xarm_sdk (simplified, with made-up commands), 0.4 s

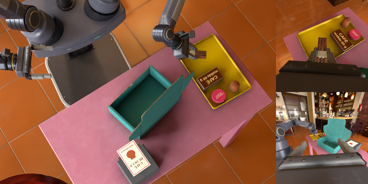R 321 -177 290, 42 90 -7, 90 -42 9, 110. L 465 406 77, 32 55 -77, 87 -50 0, 32. Base. Camera 1080 -129 1813, -31 13 -94, 44 90 -2
right.set_servo_cartesian([320.6, -177.3, 290.2, 128.9, -83.3, 116.1])
right.set_gripper_position(850)
left.set_servo_cartesian([464.9, 406.3, 77.2, 180.0, -39.8, 59.9])
left.set_gripper_position(250)
base.move(0.0, 0.0, 0.0)

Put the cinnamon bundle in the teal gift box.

right.set_servo_cartesian([320.5, -177.4, 290.1, 128.5, -83.3, 116.5])
left.set_servo_cartesian([472.8, 315.5, 110.3, 180.0, -39.9, 49.8])
left.set_gripper_position(234)
